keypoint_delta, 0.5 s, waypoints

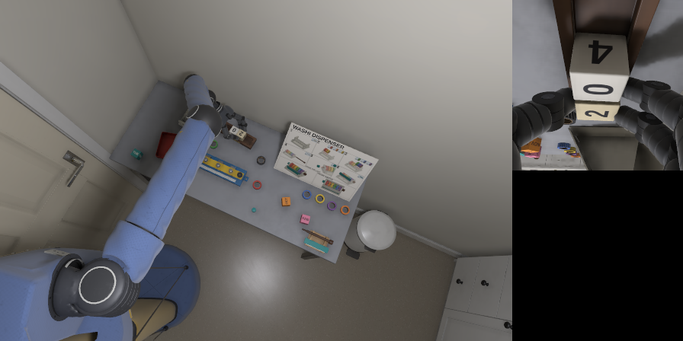R -45 1538 673, 53 79 -30, 51 -1 86, 34, tips 0 -29 176, 15 28 178, -15 28 178. Base. Camera 1593, 3 96 29, 100 -3 0

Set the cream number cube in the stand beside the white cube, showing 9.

R500500500497500495504500506t500496500i500503500m500504500 B500500500
